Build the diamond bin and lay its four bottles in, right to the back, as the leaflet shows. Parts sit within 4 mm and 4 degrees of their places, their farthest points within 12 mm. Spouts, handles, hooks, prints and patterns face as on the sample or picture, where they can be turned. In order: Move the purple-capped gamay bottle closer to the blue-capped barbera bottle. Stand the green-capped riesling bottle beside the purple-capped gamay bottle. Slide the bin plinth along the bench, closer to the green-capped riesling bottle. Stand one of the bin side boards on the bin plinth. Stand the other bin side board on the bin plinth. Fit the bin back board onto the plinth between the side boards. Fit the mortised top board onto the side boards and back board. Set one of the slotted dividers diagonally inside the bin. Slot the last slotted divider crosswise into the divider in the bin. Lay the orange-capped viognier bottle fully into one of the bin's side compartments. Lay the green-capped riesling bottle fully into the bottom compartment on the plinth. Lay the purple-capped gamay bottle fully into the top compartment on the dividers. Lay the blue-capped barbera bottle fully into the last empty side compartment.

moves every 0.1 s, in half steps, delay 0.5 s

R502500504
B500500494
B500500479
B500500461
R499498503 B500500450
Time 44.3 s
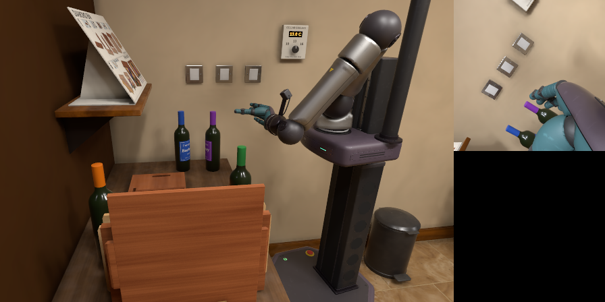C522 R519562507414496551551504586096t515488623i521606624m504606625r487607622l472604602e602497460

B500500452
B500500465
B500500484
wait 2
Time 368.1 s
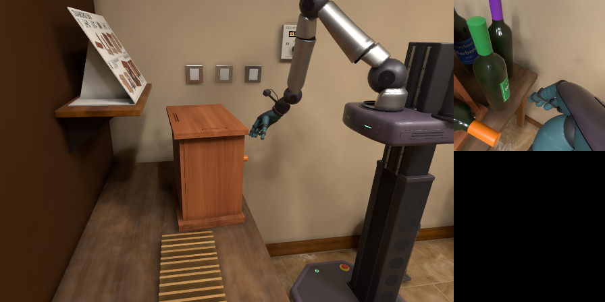C522 R536605567461587469461515591095t514491624i521600626m504602626r488603622l472601604e576474531

R421452561515458503500e498524526
R437460548513464503500e482524509
R454470533510474502500e481520503
R475482517506484499500e487514500
hold
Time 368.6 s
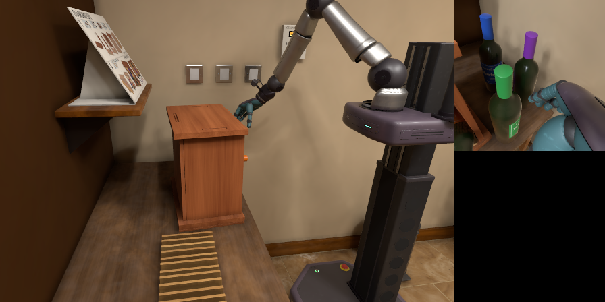C522 R518595580470589466433506574095t514491624i521600626m504602626r488603622l472601604e585473543

hold
hold
hold
R496516493
R491536487
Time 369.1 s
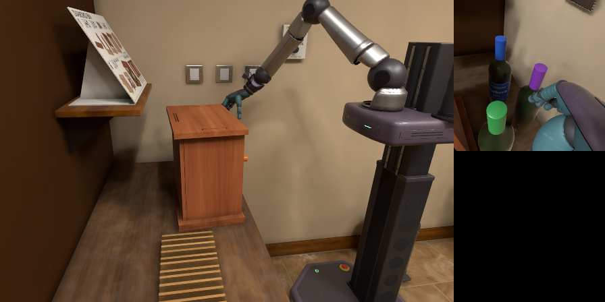C522 R507588589476591467419500558095t514491624i521600626m504602626r488603622l472601604e583478546

R485562479499500503500
R481576472
R482586469
R481584467
R482580469
R483572471
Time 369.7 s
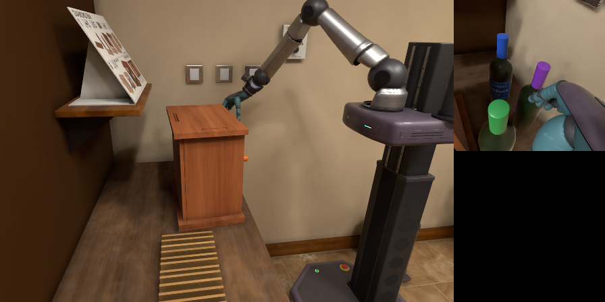C522 R506592588477592467419500558095t514491624i521600626m504602626r488603622l472601604e582480547

R485560476
R491544482
R495524491
hold
hold
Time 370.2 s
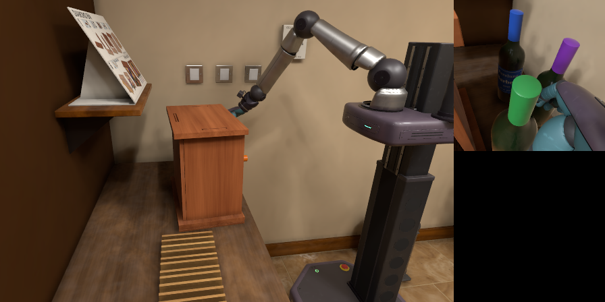C522 R501609582476591467419500558095t514491624i521600626m504602626r488603622l472601604e578491552

Rt501505500i500499499m500496499r500496500l500496502
hold
Rt500505500m500495500
Rt500505500i501505499m500494501r500496500l500497501
Rt500505500i501507498m500494500
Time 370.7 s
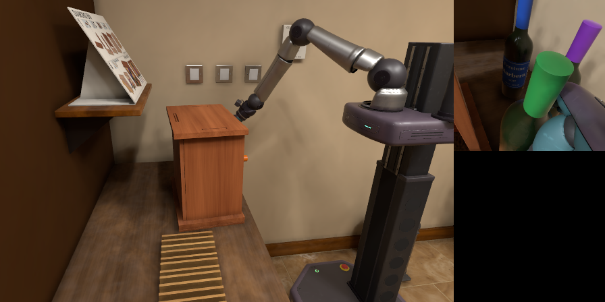C522 R499616579476591467419499558095t514491624i521600626m504602626r488603622l472601604e575497553

Rt500505500m500495500r500496500
Rt500505500m500495500r500496500l500491503
Rt500505500m500495500r499496500l500487503
Rt499500500m500495500r499496500l500489502
Rt500501500m499500500r500498500l500498500
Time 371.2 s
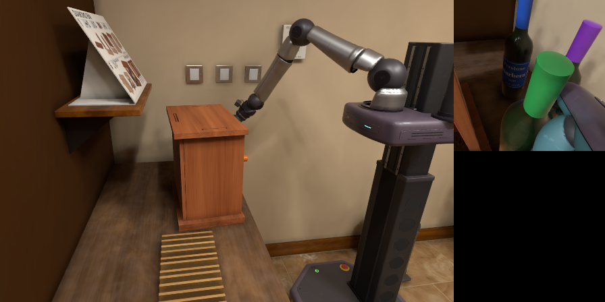C522 R499616579476591467419499558083t515499624i521598627m504595625r488597622l472596606e575497553

Rt501520500i500494502m500496500l500509498
Rt502539495i499483503m500491499
R502496499t504551488i499476503m500486498
R502484499t503549488i499480502m500484498l500502500
R502470499t503549487i499480501r500499500l500500501
R502458499m501484497
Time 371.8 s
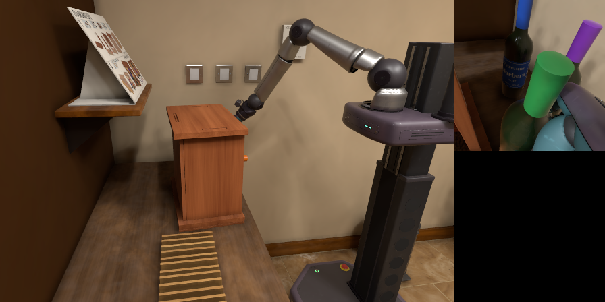C522 R499616579476591467419499558078t515502624i521601626m504589625r487591622l472583609e575497553

R500448500t505549487
Rt507549487
R502468499
hold
hold
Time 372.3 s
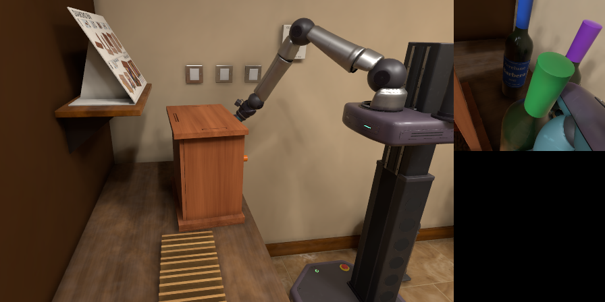C522 R499616579476591467419500558071t514506625i520595627m503589626r488591622l472593608e575497553

R504488500
Rt508549487
R511482499502500504500
R524470499505496509500
R545452499508490516500
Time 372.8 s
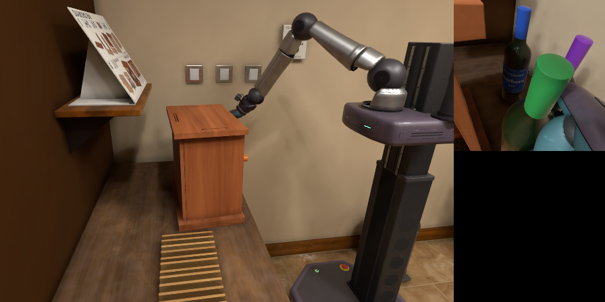C522 R499610579476591467419500558071t512506625i521595627m504589625r488590622l473591609e576492551

R565432500515484524500
R580420499517480529500
R589412497520478535500
R588414495520476535500
R585418490522474534500
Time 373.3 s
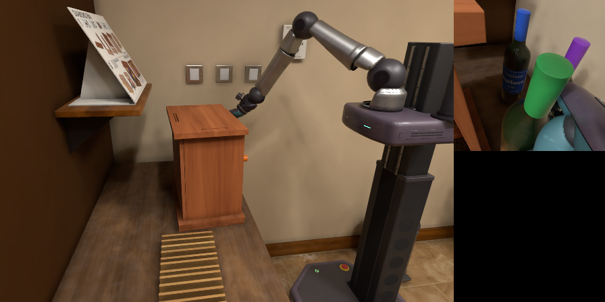C522 R500608579475591467418498558071t514506625i521595627m504588625r488590622l473591609e577491551

R579426486523472531500
R573434485524470528500
R567442481525468527500
R561450478526468525500i499483501m501487498
R554458474527466522500
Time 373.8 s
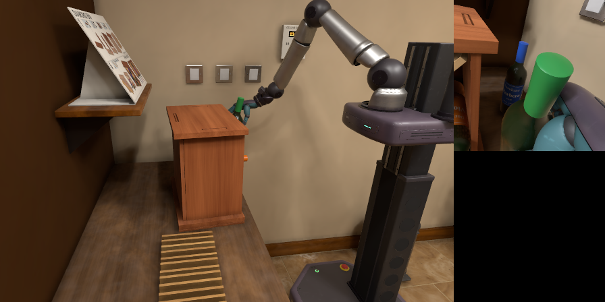C522 R515594579461588474414475544071t515505625i520594627m503588625r488590622l473591609e588479553

R551466472528466519500
R543472469530466518500
R538480465529466517500t501551487i501483501
R531486464531466516500
R528492463531466513500
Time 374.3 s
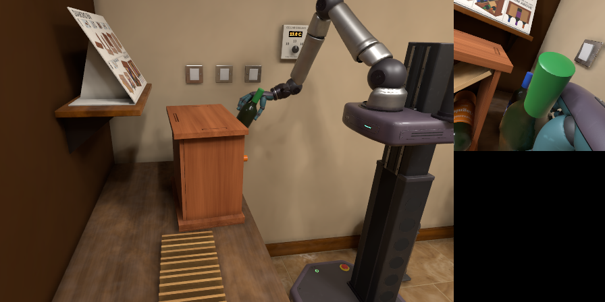C522 R529582576449583480414452519071t516505625i520593628m503587625r488590622l473591609e598473554

R525494462533466512500
R525496462532466510500t499551487e502500499
R525496460532464510500e504500500
R525496460532466510500
R525494460533466512500
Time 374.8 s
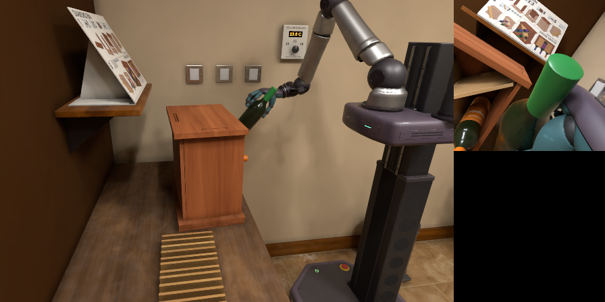C522 R537577570444581484420442487071t518504625i520593628m504586625r488590622l473591609e601471554

R525494460533466512500t498551487i500484501
R527496461533466512500
R527496461532466510500
R527498461533466512500
R527500461531466513500t496551487
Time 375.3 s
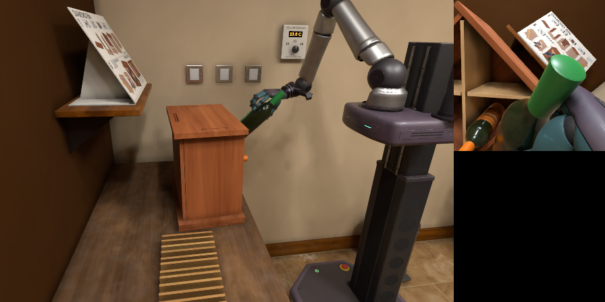C522 R541578563443581488430444455071t518504625i521593628m504586625r488590622l473591609e601470553

R529510460531466516500
R530520462532466517500
R534536462529468521500
R538552465528468524500
R541570465524468528500
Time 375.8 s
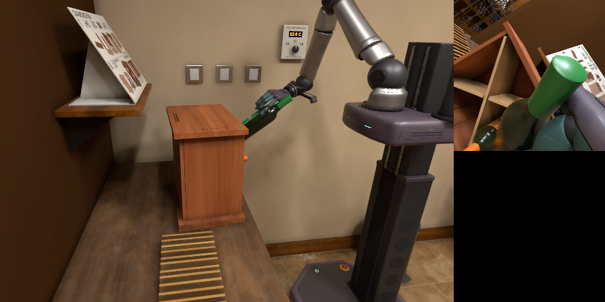C522 R546579555440580493448455428070t518504625i522593628m505586625r488590622l473591609e601468550

R544586468521470532500
R547602469518470536500
R546614472515472537500t496552486i499484501m500488498e494634593
R547622473511474539500e503654593
R545626474509476540500e513666586
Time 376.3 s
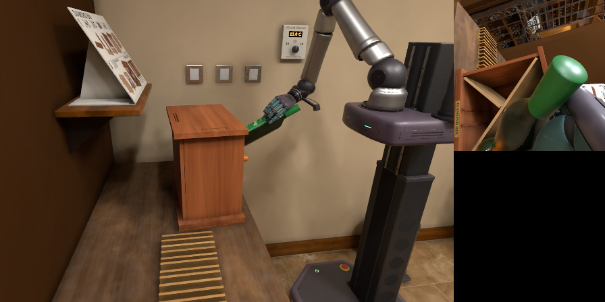C522 R551585547433574495472468409070t518505625i522593628m505586625r488590622l473591609e599470551

R546626476507478539500
R544626477507478539500
R533616476505480536500
R512600476505484531500
R486568478505488522500
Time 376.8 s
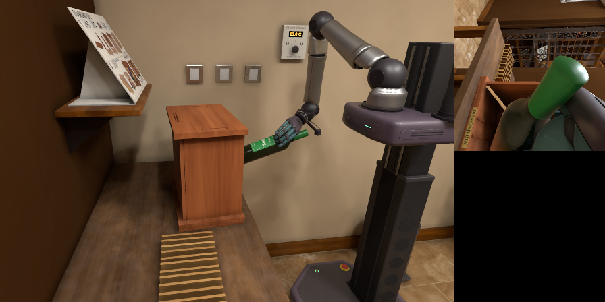C522 R559607541420559488498477403070t518505625i523593628m505586625r488590622l473591609e596493568

R468536481503494514500
R466512486
R478500491
hold
hold
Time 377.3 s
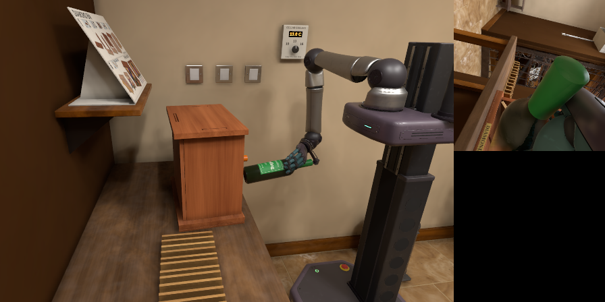C522 R566633536411539477518483403070t518505625i524594628m505586625r488590622l473591609e598527579

hold
hold
hold
hold
R504492498
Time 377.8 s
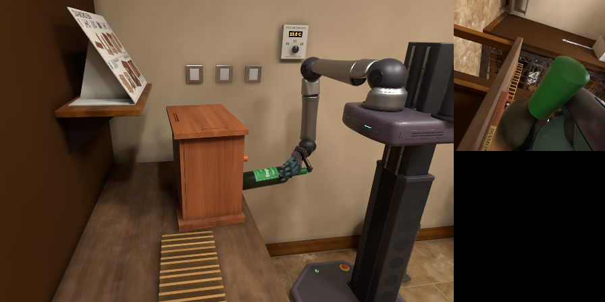C522 R560639533410536475521486403070t518505625i524594628m505586625r488590622l473591609e595533577

Rt495551486i496484501m501488498
R504492498
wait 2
R488490495493498508500
R472488490489498510500
R451486485488498511500e490522494
R436488481490498512500e486518491
R426490480492500511500e480518488
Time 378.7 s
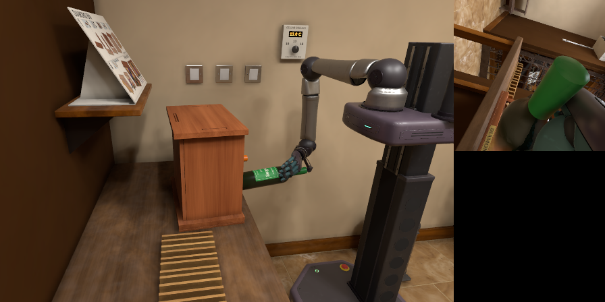C522 R560638533410536475521486403070t518505625i524594628m506587625r488590622l473591609e595533577

R418492477e470514482
R416494476497500508500e467512479
R414494477e466510477
R414494477e465510475
R417496478e467510475
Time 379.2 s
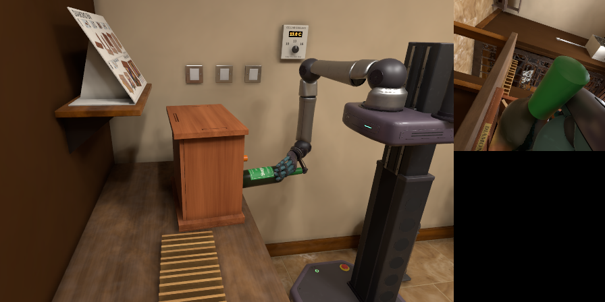C522 R552637531409531472523481405070t518505625i524594628m506587625r488590622l473591609e592535575

R422498480e469512475
R429498480e476514479
R442504483e482518482
R452508486e485526485
R466512491e488526486
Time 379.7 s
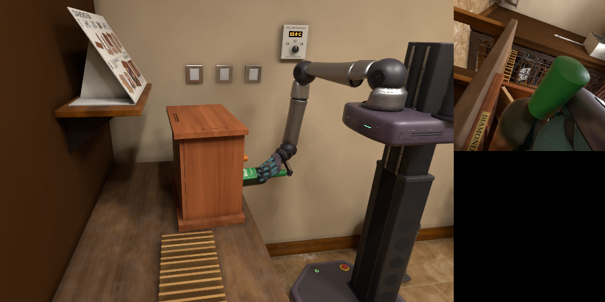C522 R535637527409530471523480405070t518505625i524594628m506587625r488590622l473591609e586537571

R476514492e492528488
R488514495e495526491
R496514497e503522496
R502508499e504520500
Rt495551487i495485501m500488499e505512502
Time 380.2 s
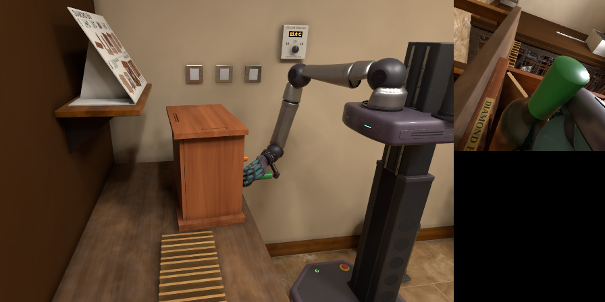C522 R520638523409530471523480405070t518505625i524594628m506587625r488590622l473591609e580540566

hold
hold
hold
hold
R502496499
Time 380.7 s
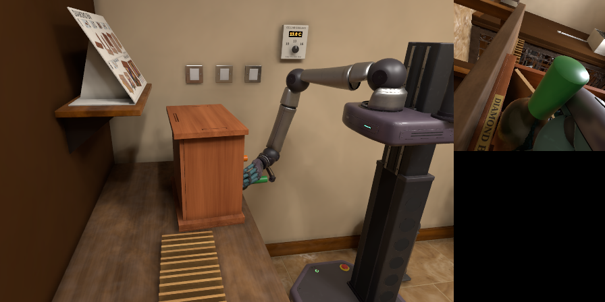C522 R516642522409529471523480405070t517505625i524594628m506587625r488590622l473591609e578544564

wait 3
R502498499500500500500t497539493i497489501m500490499
Rt498514500i499496501m500497500l500501500
Rt500499500i500501500m500501500r500501500
Rt500497500i500502500m500503500r500504500l500503499
Rt499496499m500505500r500506500l500505498
Rt498485498i499506498m499511500r500509500l500507497
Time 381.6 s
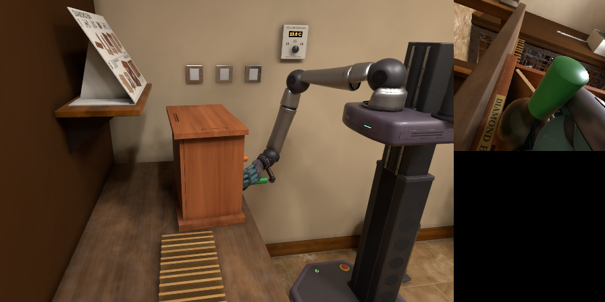C522 R516643522409529471523480405071t516505625i523594628m506587626r488590622l473591609e578545564

Ri498510497m499509500r500505500l499505498
Rt499494500i497513496m499505500
R504500500t500503501i498508498m499501500
R520498503t500506501
R539496507t500507500i500494501m499497499r500498500l500498501
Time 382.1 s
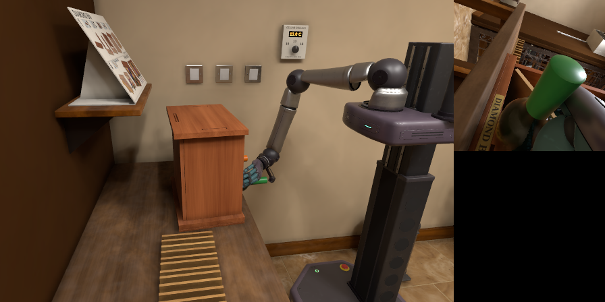C522 R516643522409529471524480405078t517500624i524595627m506592626r488595622l473595607e578545564

R564496514i500491501
R583498520t500505500m500495500r500496500l500496502e536488531
R596500525t500505500i500494500m500495500r500496500l500496502e543490534
R602502524t500507500i500495500m500494500r500491500l500496502e544492533
R605502525501500497500t500506500i500495500m500495500r500496500l500496502e540494529
